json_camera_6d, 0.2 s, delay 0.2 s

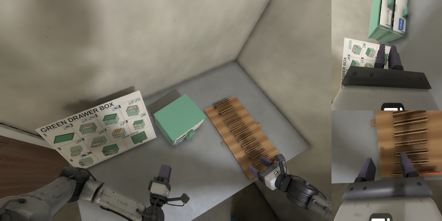R 419 250 690, -34 -24 91, 87 -45 20, 62. L 1 247 635, 24 -74 62, 19 67 72, 13. Base. Head 17 66. Camera 816, 0 -41 -91
{"right": {"position": [0.419, 0.250, 0.690], "rotation": [-0.361, -0.861, -0.358, 0.870, -0.449, 0.203], "gripper": 0.062}, "left": {"position": [0.001, 0.247, 0.635], "rotation": [0.950, 0.056, -0.307, 0.194, 0.665, 0.721], "gripper": 0.013}, "base": [0.000, 0.000, 0.000], "head": [0.302, 1.149]}

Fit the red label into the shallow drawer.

{"right": {"position": [0.516, 0.271, 0.681], "rotation": [-0.341, -0.875, -0.344, 0.888, -0.420, 0.186], "gripper": 0.062}, "left": {"position": [0.001, 0.247, 0.635], "rotation": [0.950, 0.056, -0.306, 0.194, 0.665, 0.721], "gripper": 0.013}, "base": [0.000, 0.000, 0.000], "head": [0.302, 1.149]}
